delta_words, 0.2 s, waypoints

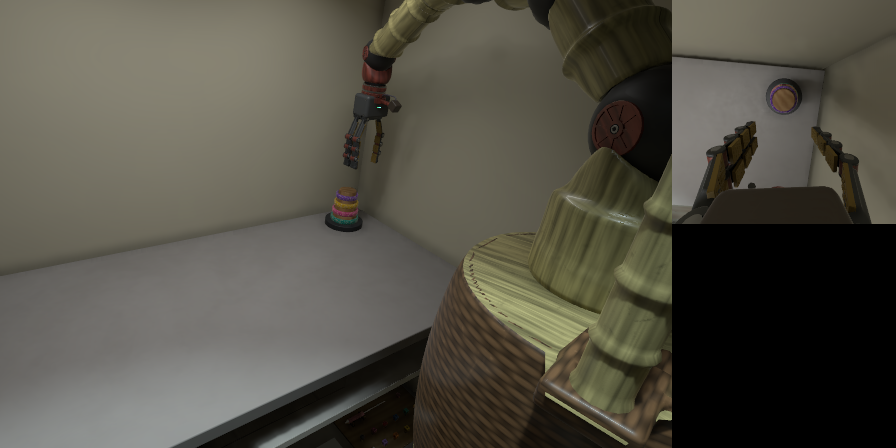R 117 352 1191, -1 100 0, 72 0 70, 87. Base. Camera 1432, 5 43 90, 99 -11 0

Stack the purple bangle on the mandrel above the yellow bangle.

done
